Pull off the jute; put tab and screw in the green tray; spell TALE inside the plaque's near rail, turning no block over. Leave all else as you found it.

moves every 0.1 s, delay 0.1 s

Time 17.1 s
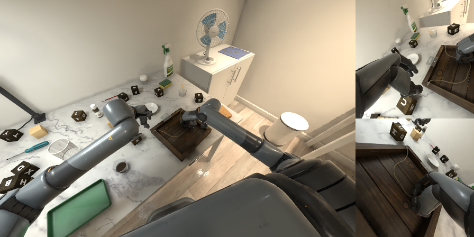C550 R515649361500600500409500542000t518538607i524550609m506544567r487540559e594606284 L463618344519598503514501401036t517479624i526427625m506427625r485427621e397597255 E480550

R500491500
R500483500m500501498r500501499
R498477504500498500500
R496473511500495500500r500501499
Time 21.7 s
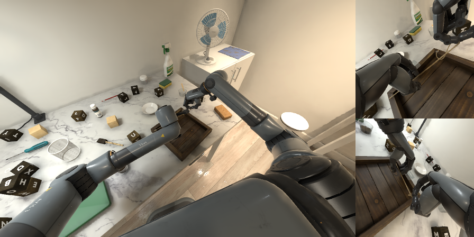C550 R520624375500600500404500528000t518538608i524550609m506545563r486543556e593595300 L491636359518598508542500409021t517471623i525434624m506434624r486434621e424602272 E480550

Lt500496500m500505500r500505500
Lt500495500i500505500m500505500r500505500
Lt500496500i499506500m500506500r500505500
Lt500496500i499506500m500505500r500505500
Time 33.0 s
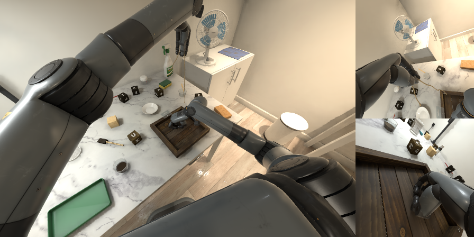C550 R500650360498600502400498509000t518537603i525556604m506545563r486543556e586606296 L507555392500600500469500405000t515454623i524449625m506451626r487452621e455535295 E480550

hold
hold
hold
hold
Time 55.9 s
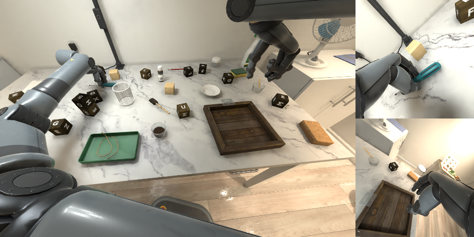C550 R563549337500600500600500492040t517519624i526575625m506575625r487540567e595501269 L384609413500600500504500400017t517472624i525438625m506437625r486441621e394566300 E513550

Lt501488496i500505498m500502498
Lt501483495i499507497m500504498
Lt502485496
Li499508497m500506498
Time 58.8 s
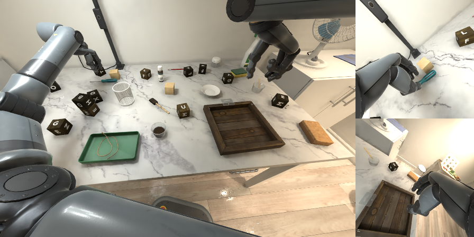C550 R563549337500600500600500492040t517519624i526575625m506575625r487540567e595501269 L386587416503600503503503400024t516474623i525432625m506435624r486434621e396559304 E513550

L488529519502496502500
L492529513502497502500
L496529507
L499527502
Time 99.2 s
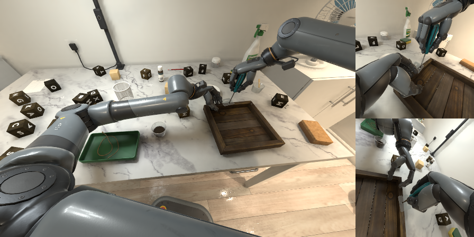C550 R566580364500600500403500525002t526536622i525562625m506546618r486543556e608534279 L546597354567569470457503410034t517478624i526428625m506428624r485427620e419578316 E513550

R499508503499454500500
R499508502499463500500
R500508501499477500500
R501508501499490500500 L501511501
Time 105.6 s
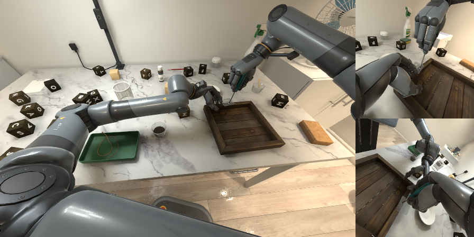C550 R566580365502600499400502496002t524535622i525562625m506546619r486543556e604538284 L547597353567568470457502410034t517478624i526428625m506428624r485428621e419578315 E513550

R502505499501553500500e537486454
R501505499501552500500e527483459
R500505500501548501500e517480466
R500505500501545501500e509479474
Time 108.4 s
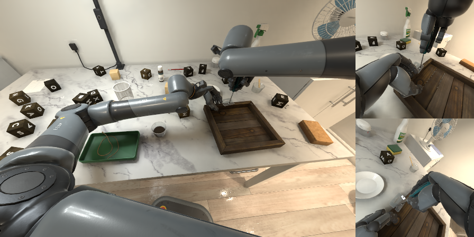C550 R564580364501600501578499563001t525536622i525562625m506545618r486543556e602518278 L547597354567568470457503410034t517478624i526428625m506428624r485427621e419578316 E513550

R503509499498447501500
R504509500498447500500
R504509501498447500500
R504509501498447501500
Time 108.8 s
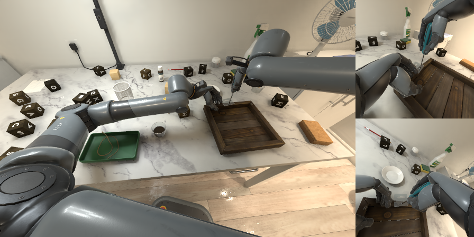C550 R564580364501600500510500599001t525536622i525562625m506545618r486543556e614523265 L546597354567568470457503410034t517478624i526428625m506428624r485427621e419578316 E513550

R505509502498448501500
R505509503499448501500
R505509503499448501500 Lr500495502
R504509504499448500500
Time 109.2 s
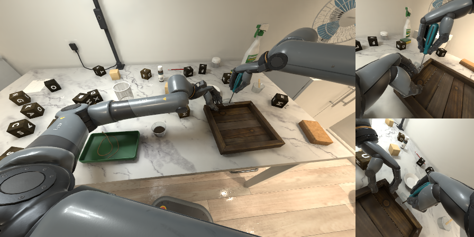C550 R565580364501600500438501578001t525536622i525562625m506545618r486543556e616527265 L546597354567568470457503410034t517478624i526428625m506428624r485427621e419578316 E513550

R502508504499447500500
R501508504498447501500
R501508505498447501500
R501508505499448500500
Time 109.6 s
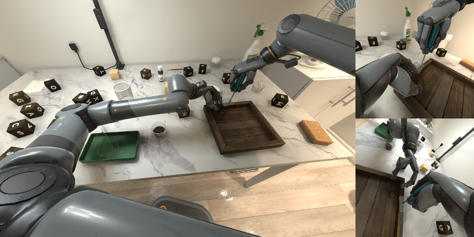C550 R566580364501600500401501512001t525536622i525562625m506545618r486543556e608536280 L546597354566569470457503410034t517478624i526428625m506428624r485428621e419578316 E513550

R500508504499456500500
R499508503499466500500
R500508502499480500500
R500508502499492500500
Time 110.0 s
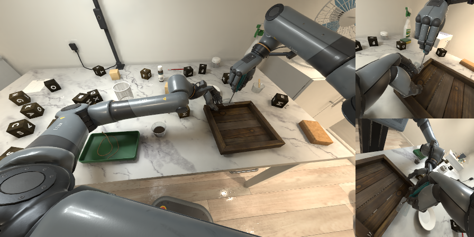C550 R566580365501600500407501463001t525536622i525562625m506545618r486543556e596540291 L546597354567568470457503410034t517478624i526428625m506428624r485428621e419578316 E513550

hold
hold
R503502504499507501500
R505502504499517501500
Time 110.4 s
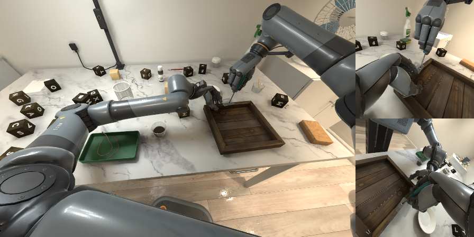C550 R565580365501600500407501463001t525536622i525562625m506545618r486543556e595540292 L546597354567569470457503410034t517478624i526428625m506428624r485428621e419578316 E513550

R505503503500533501500
R503503501501547500500e543493460
R502503499501553500500
R501504499501554500500
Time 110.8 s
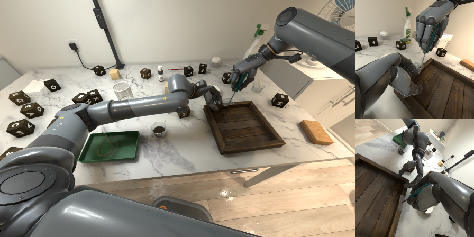C550 R567580365501600499404501527002t524536622i525562626m506546619r486543556e611537277 L546596354566569470457503410034t517478624i526428625m506428624r485428621e419578316 E513550

R500504500501551501500e522480461
R499504500501547501500e512475469
R500504500500546500500
R500504501500545500500
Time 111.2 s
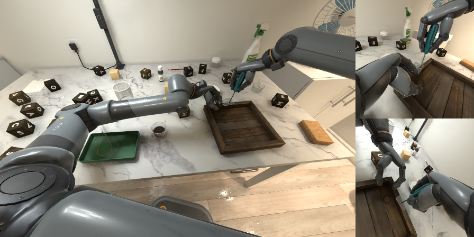C550 R566580364500600499446501584002t524536622i525562626m506546619r486543556e617528264 L546597354567568470457502410034t517478624i526428625m506428624r485428621e419578316 E513550

R499504501501544499500
R499504501500546499500
R499504502500549499500e490493513 Lr499493502
R499504503500552499500e483491523
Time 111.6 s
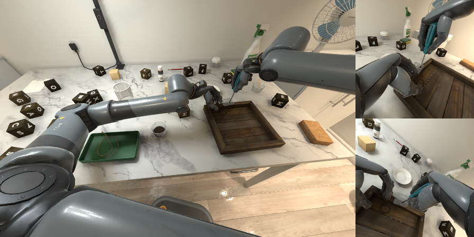C550 R565580364499600499512501599002t524536622i525562626m506546619r486543556e615524265 L546597354566569470457503410034t517478624i526428625m506428624r485428621e419578316 E513550

R499504503500553498500e477492530
R500503504500555498500e470493536
R500503504500556498500e464494538
R500503504500555498500e459493536
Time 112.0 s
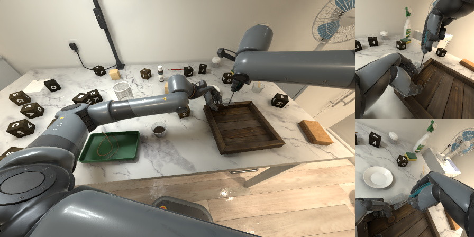C550 R565580364498600500580502560002t524536622i525562626m506545619r486543556e603521278 L546597353567569470457502410034t517478624i526428625m506428624r485428621e419578316 E513550

R500502504500553497500e458497533
R501502503499544497500e464500526
R501502503499532498500e470496517
R502502502500518499500 Lr499493501
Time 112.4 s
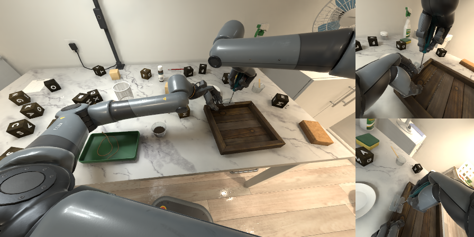C550 R564580365499600500600501499002t524536622i525562625m506546619r486543556e588520289 L547597353567568470457502410034t517478624i526428625m506428624r485428621e419578315 E513550

R502502502500507499500
Rt498514495i499486495m500500499
Rt498516494i499485495m500499499
R501502501500499499500 L500511501
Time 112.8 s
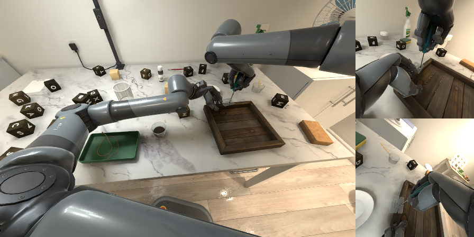C550 R564580365499600500600501493002t524536622i525562626m506546618r486543556e586520290 L547597353567568470457502410034t517478624i526428625m506428624r485428621e419578316 E513550

R500504500500493499500
R498507499500484499500
R499507499499470499500
R500507499499456500500
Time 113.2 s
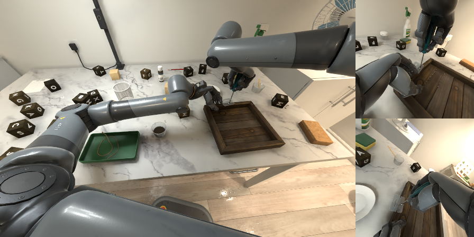C550 R563580364500600501598499517002t524536622i525562626m506546618r486543556e591519287 L547597353567568470457502410034t517478624i526428625m506428624r485427621e419578316 E513550

R502507499498449500500 Lr500494502
R503508499498448500500
R503508499498448501500
R503508500498447501500 Lr500495502
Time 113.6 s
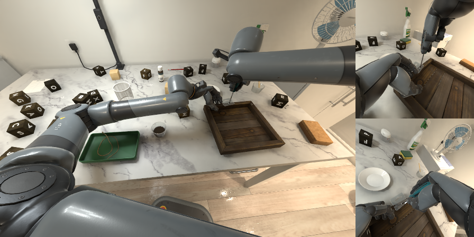C550 R564580364501600500567499574001t525536622i525562626m506545618r486543556e603519277 L547597353567568470457503410034t517478624i526428625m506428624r485427621e419578316 E513550

R503508500499447501500
R503508500499447501500
R504508501498447501500
R505507503499447500500
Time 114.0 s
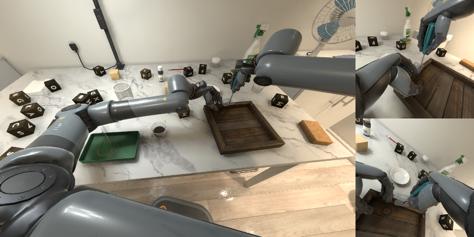C550 R564580363501600500485501599001t525536622i525562626m506545618r486543556e616524263 L546597354567568470457503410034t517478624i526428625m506428624r485427621e419578316 E513550

R504507503499448500500 Lr500495502
R504507504499448501500
R503508504499448501500
R502507504499447501500
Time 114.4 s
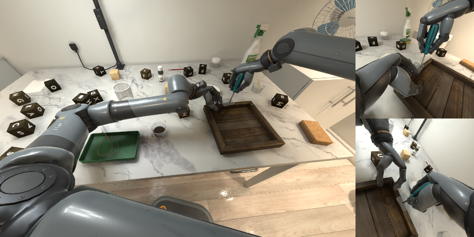C550 R566580364501600500421501561001t525536622i525562626m506545618r486543556e615531268 L546597354567569470457503410034t517478624i526428625m506428624r485427621e419578316 E513550

R501507504499447500500 Lr500495502
R500507505499447500500
R500507505499449501500i499484494m500501500
R500507504499458501500
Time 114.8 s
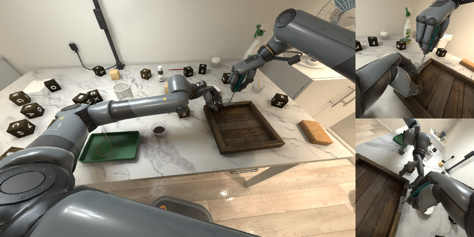C550 R566580365501600501401501488001t525536622i525562626m506545618r486543556e603539285 L546597354567569470457503410034t517478624i526428625m506428624r485428621e419578316 E513550

R499506503499470500500
R499506503499484500500
hold
hold
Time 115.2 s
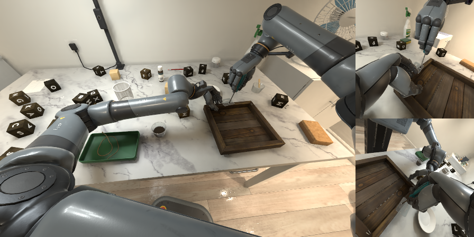C550 R566581365501600500408501462001t525536622i525562625m506545618r486543556e595540292 L546597354567569470457503410034t517478624i526428625m506428624r485428621e419578316 E513550

R500506502500500500500
R502504503500507501500
R504503504500517501500
R504503503500533501500e531494475 Lr500495501
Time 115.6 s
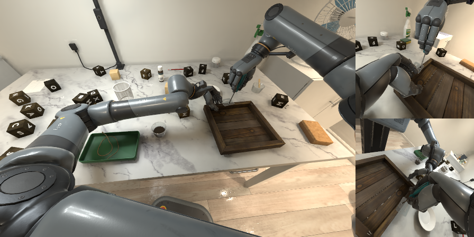C550 R566580365501600500405501469001t525536622i525562626m506546618r486543556e596540291 L546597354567568470457503410034t517478624i526428625m506428624r485428621e419578316 E513550

R502503501500546501500
R501504499500553501500
R501504499501554500500e533485454
R500504500501551500500e522479460 Lr500494502
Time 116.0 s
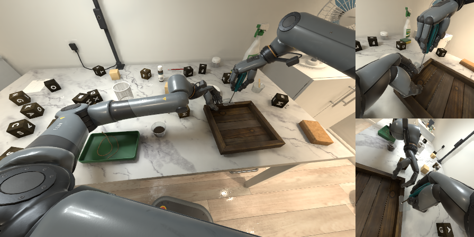C550 R566580365501600499411501546002t524536622i525562626m506547618r486543556e613534272 L546597354566569470457503410034t517478624i526428625m506428624r485428621e419578316 E513550

R499504500501548501500e512477469
R500504500501545500500e506479477
R500504501500543500500
R499504501500543500500
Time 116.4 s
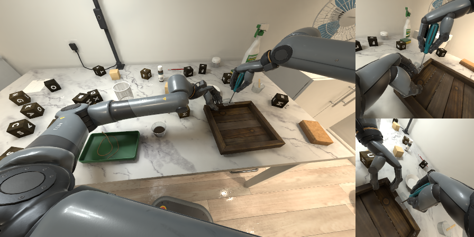C550 R566580364500600499460501592002t524536622i525562626m506547618r486543556e617526262 L546597354567568470457503410034t517478624i526428625m506428624r485428621e419578316 E513550

R499504501501545499500
R499504502501548499500
R498504503500551499500e484492522
R499504503500553499500e476490530
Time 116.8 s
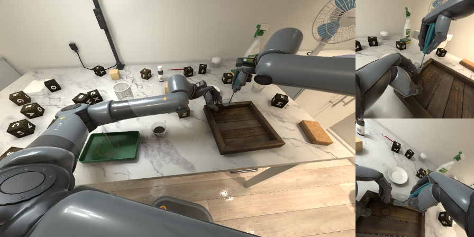C550 R565580364499600499529501596002t524536622i525562626m506547618r486543556e613523267 L546597354566569470457503410034t517478624i526428625m506428624r485428621e419578316 E513550

R499503504500555498500e470492535
R500503504500555498500e464494538
R500503504500555498500e459493536 Lr500495501
R500502504500554498500e457496534
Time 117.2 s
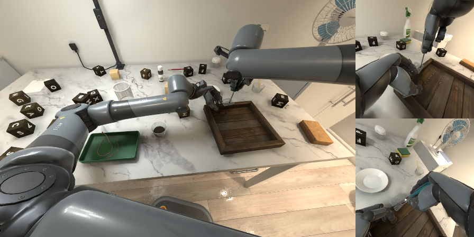C550 R564580364498600500584502554002t524536622i525562625m506546618r486543556e603520278 L546597353567568470457503410034t517478624i526428625m506428624r485428621e419578316 E513550

R501502504500546498500e464502528
R501502503500534498500e471501519
R501502502500519498500
R501502502500507499500
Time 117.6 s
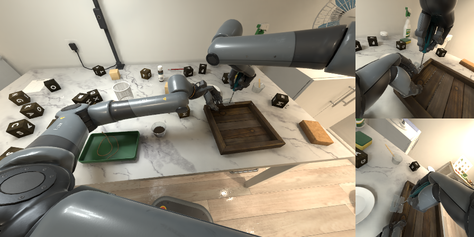C550 R564580365499600500600501495002t524536622i525562625m506546618r486543556e587519290 L547596353567568470457503410034t517478624i526428625m506428624r485428621e419578316 E513550

hold
hold
hold
R500504501500494499500t499516494m500500501
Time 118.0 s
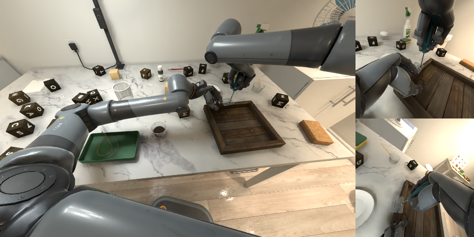C550 R564580365499600500600501493002t524536622i525562625m506546618r486543556e587520290 L547597353567568470457503410034t517478624i526428625m506428624r485428621e419578316 E513550

R499507500499486498500
R500508499499471499500 Lr500494502
R501507499499457500500
R502507498498450500500
